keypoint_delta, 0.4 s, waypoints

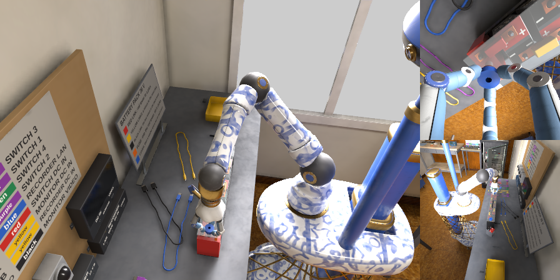R 16 921 585, 0 100 1, 98 0 22, 25, tips 0 -21 146, 17 10 146, -18 10 146. Base. Camera 1075, 1 67 74, 100 -2 0

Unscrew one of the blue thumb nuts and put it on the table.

R498500498505500509498500491t500499500i500501500m499501500 B500500500
